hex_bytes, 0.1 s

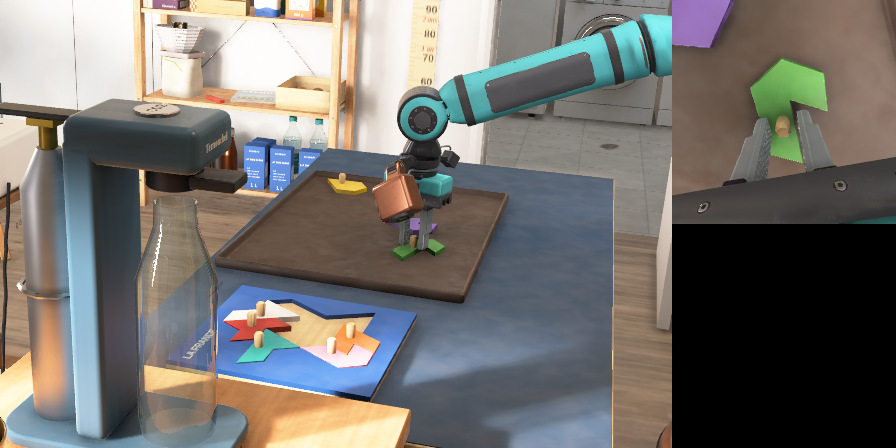R 160 605 1644, 0 100 -1, 85 0 -53, 27. Camera 633, 1 33 94, 100 -4 0

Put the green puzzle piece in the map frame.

800800800800800800C1D
